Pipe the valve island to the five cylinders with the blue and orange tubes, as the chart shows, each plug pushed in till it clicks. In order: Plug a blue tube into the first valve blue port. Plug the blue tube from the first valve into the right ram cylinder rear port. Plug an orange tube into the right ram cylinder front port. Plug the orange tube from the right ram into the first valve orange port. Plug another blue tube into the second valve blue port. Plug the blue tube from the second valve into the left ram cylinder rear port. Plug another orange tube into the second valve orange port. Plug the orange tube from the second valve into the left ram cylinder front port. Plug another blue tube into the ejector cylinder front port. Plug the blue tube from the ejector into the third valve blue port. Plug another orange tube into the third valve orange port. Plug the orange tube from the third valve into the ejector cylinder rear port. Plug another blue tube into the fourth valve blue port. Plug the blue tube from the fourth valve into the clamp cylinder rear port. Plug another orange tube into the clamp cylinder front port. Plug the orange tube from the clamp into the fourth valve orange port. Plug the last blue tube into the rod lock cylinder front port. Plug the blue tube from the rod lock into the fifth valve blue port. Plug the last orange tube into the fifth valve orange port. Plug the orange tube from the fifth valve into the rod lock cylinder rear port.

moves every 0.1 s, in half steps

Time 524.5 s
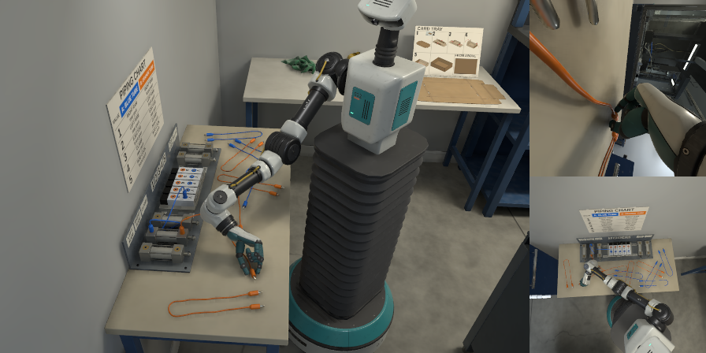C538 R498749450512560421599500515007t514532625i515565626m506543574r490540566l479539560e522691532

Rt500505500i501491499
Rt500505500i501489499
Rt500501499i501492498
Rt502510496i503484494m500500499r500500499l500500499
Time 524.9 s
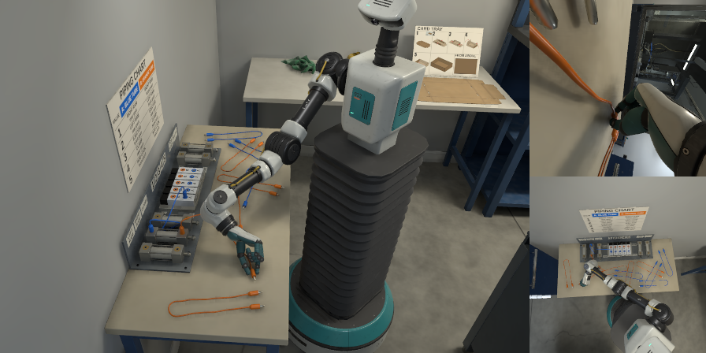C538 R498749450512560421599500515002t515535625i515562628m506543574r490540566l479539560e522691532

Rt503520492i505475490m500500497r500500497l500500497
Rt503527488i506470486l501500497
Rm500500497r500500497
Rt503525489m500500497r500500497l501501498
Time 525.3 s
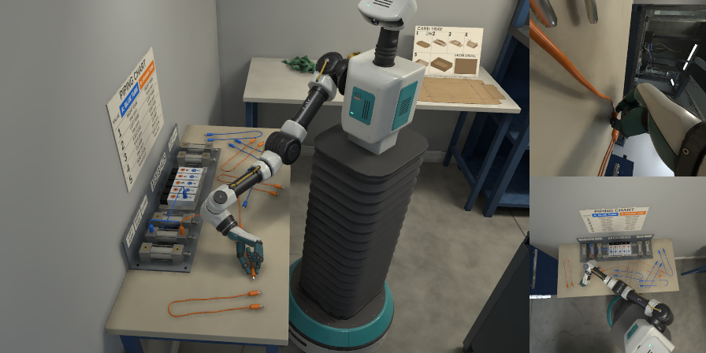C538 R498749449512560421599500515000t515538624i515560626m506544571r490540563l479539557e522691532

Ri506470486m500500497r500500497l501500498
Rm500500497r500500497l500500498
Rm500500497r500500497l500500498
R502498500
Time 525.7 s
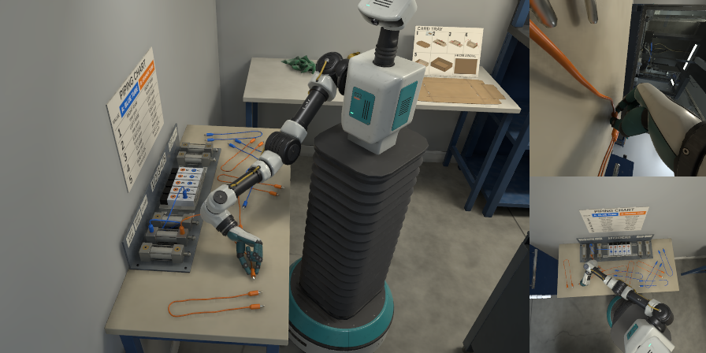C538 R498749449512560421599500515000t515538624i515560626m507544567r490540559l479540554e522691532

R502490500m500500497r500501498l500501498
R502478500
R504464500t501518493i504477491m500500497r499501498l500501498
R504458502t501510497i503484495m500501498r499501499
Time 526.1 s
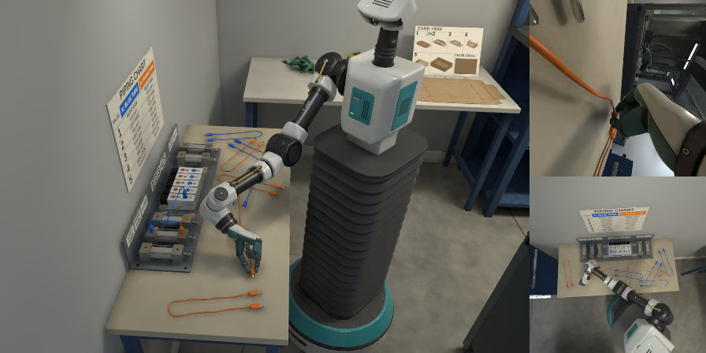C538 R498745449511560421599500514000t515537624i515560626m507544564r490541557l479541552e524694533

R506458501l500501499
R504466500t501511496m500501499r500502499
R504476500t501513496i502485495
R502486500
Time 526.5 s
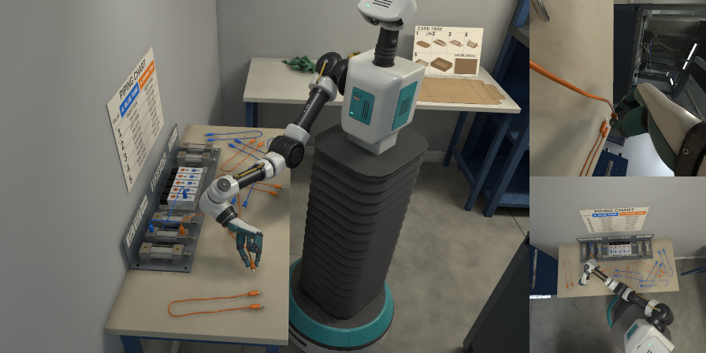C538 R498739449511560421599500514002t515535624i516559626m507545563r490542556l478542551e526696534

hold
R502496500
hold
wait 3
R500482502
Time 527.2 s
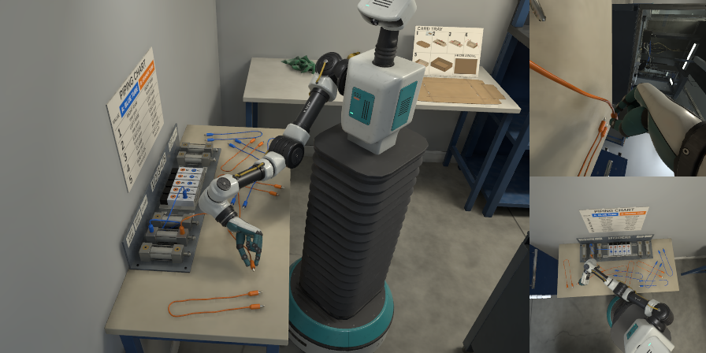C538 R498739449511560421599500514002t515535624i516559626m507545562r490543556l478542551e526696534

R497462506
R484434520502506502500
R471416533506514501500
R464416542516532500500t502514495
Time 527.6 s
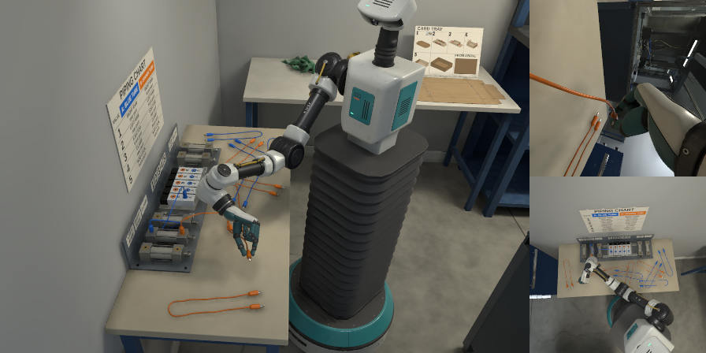C538 R494728453508562422599501510002t515536624i516559626m507545562r490543556l478542551e526698537

R463424544524550499500t502517494i502482493
R463440548532564496500t502520493i503479492
R457446549534570494500t502522491i504477490
R451454552535574490500t503524490i505475489
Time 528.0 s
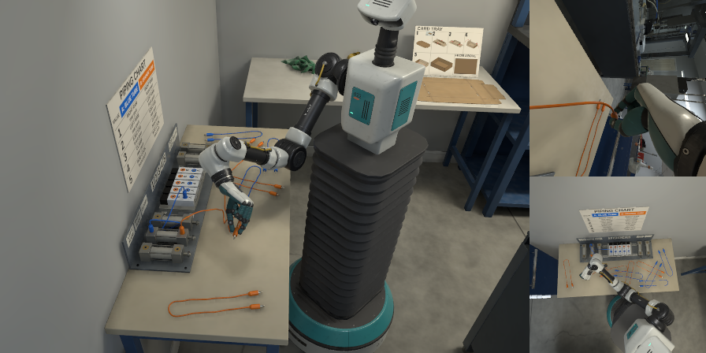C538 R485716463481576438596501471001t515536624i518559627m507545562r490543556l478542551e529704541

R446460554533574486500t503525489i503473487
R444468555530574483500t505525489
R440472557528574479500t505520492i503478490
R438478557525574475500t505519493i504479492
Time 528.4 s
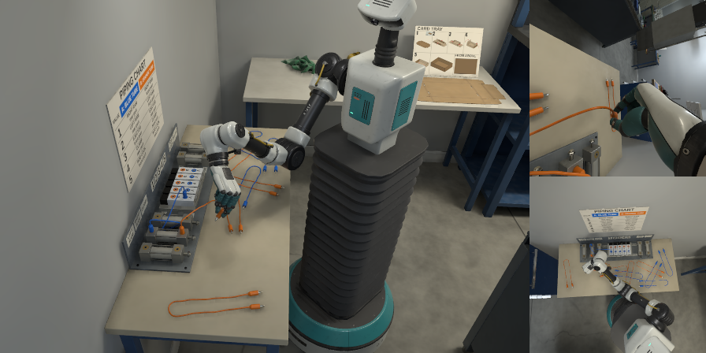C538 R473710476467590470569502428000t515537624i521559626m507545562r490543556l478542551e527703542

R438482557523572471500t504516495i498482493
R436486559519574468500t508510497i492487495
R436490559517574468500t503504499
R434494562510574467500t504504499i500493497
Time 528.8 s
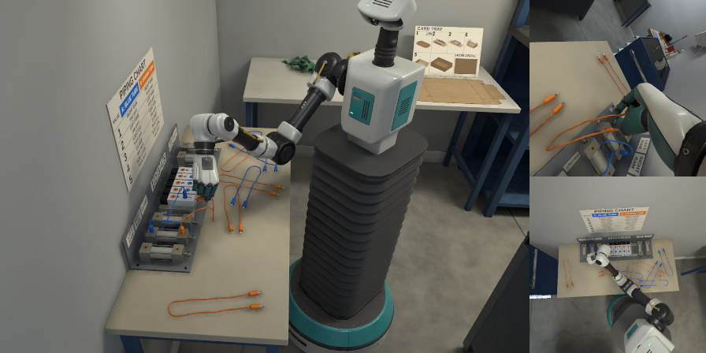C538 R460708489479598497526503404000t512543622i518551624m507545562r490543556l478542551e518700547

R434494562506574465500t504507498i500491497
R435498564502574464500t504495503i498504502m500499503r500499502l500499502
R453498547499554474500t504499502i499500501m500498512r500498510l501497509
R480498522499526488500t504501501i500499500r500498510
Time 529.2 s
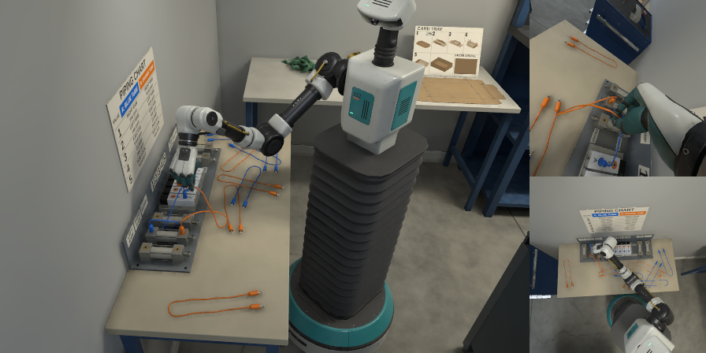C538 R448708501503600504480505402000t513540624i516552625m507543567r490541560l478540554e509697556

Rt502505500i501496499
Rt501505500i501496499
R504496498500500502500t501505500
Rt500506500
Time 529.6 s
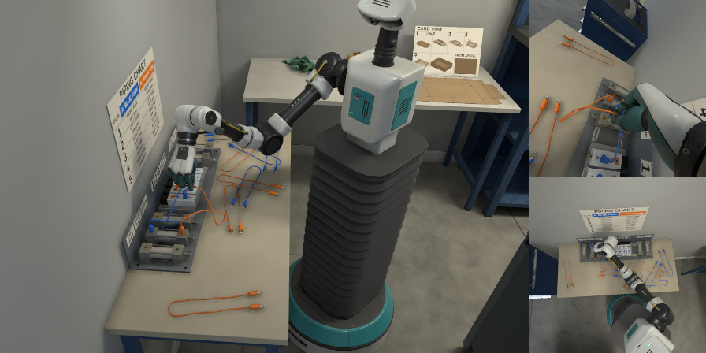C538 R447708501505600504477505403000t515542625i517552626m507543574r490540566l479539560e509697556

Ri500496499
Rt502513495i502487495m500500499r500500499l500500499
Rt503523491i504477490m500500497r500500497l500500497
Rt503530487i505472486l501500497
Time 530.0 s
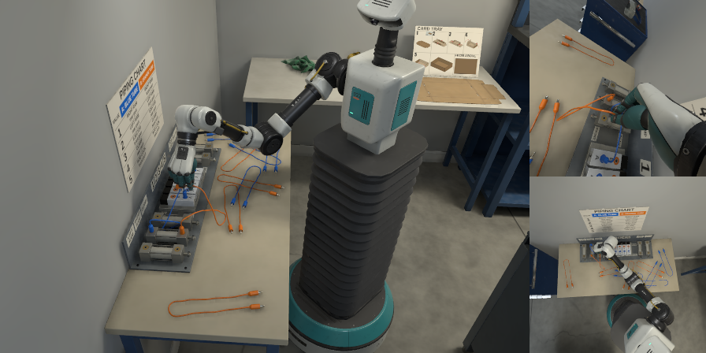C538 R447708501504600504477505403000t515543625i517551626m507543573r490540565l479539558e509697556

Rm500500497r500500497
Rt504529487m500500497r500500497l501501497
Rm500500497
Rm500500497r500500497l500500498
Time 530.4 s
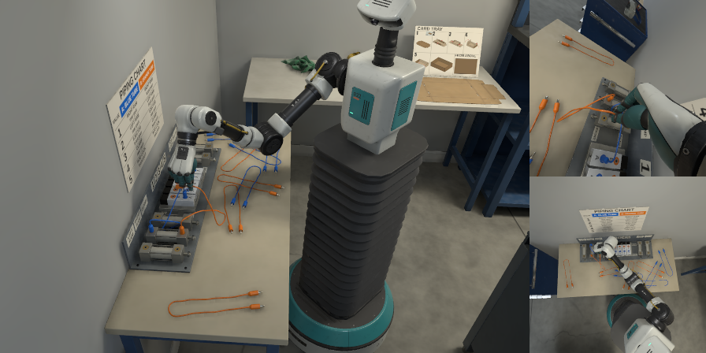C538 R447708501504600504477505403000t513544625i517552626m507544569r490540561l479540555e509697556

Rm500500497r500500497l500500498
R504496500m500500497l500500498
R509496495500496502500m500500497r500501498l500501498
R519496488500492504500m500500497r500501498
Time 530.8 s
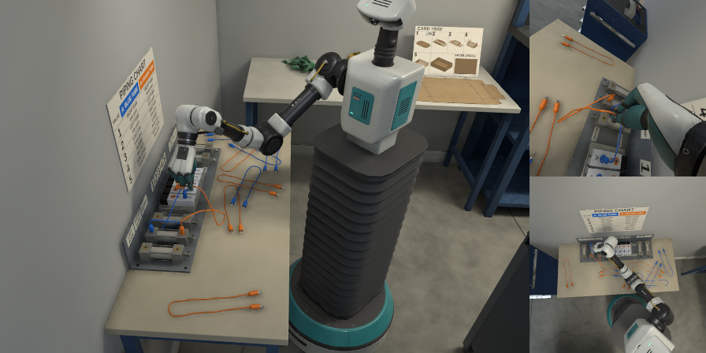C538 R448708501504600504478505403000t513544625i517552626m507544565r490540558l479540552e509697556

R538498476501480510500m500501498l500501499
R556498462502464516500m500501498r499501499l500501499
R571502452501448524500
R577504449497436530500r500501499
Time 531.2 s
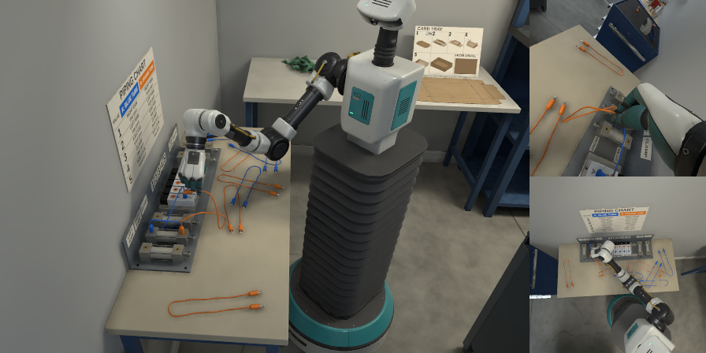C538 R456709494492600504500504400000t513544625i517552626m507545563r490542557l478541551e515700550

R575510453492428533500r500502499
R568512456487424532500
R558520463485426530500
R555524466481426528500
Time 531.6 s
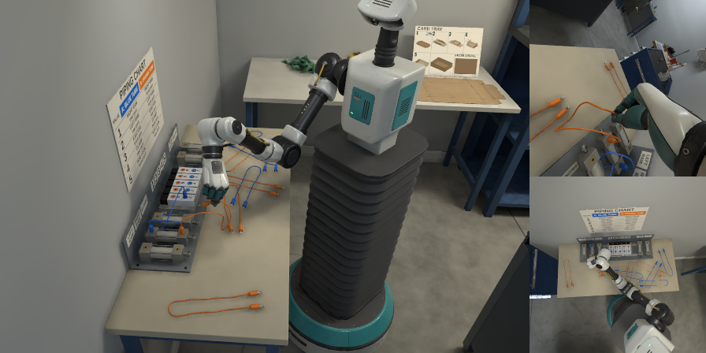C538 R469712485472595488548502412000t513544625i517552626m507545563r490543556l478541551e525704545

R551530470477426527500
R547536471474426523500
R541544473472426519500
R539550474470426515500
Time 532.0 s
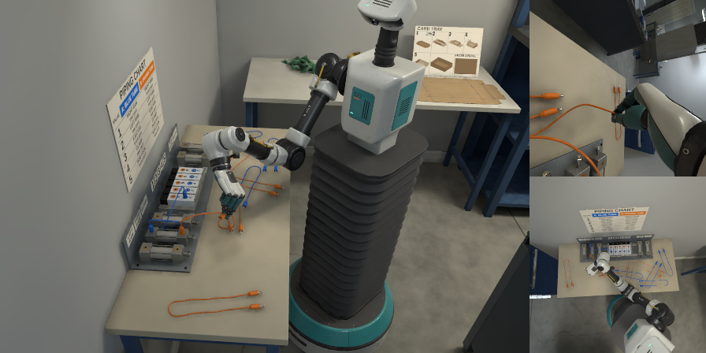C538 R478719477471586457584502446000t513544625i517552626m507545563r490543556l478541551e529708548

R537560472467426512500
R535566468465428508500
R530570466468434504500
R527570467472444501500
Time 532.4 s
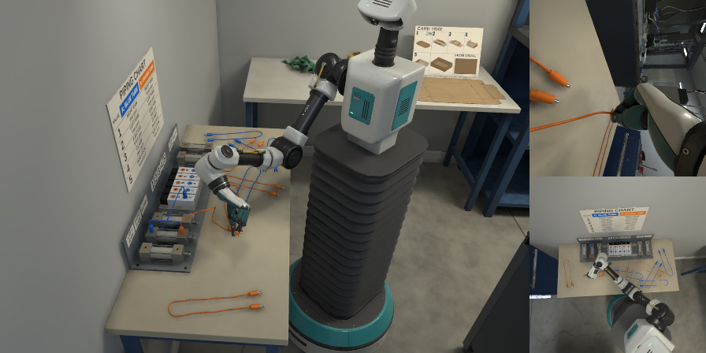C538 R485732470495571430600500492000t513544625i517552626m507545563r490543556l478541551e526707549

R525566469480458500500
R525560471488476499500
R520544478
R515530486
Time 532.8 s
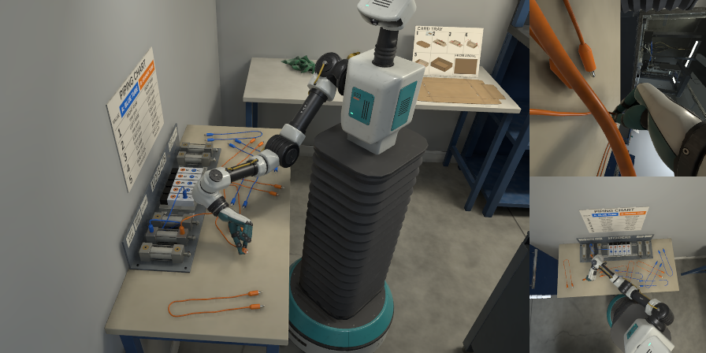C538 R490744464510564424599499512000t513544625i517552626m507545563r490543556l478541551e523701543

R509514493
R506506497
hold
hold
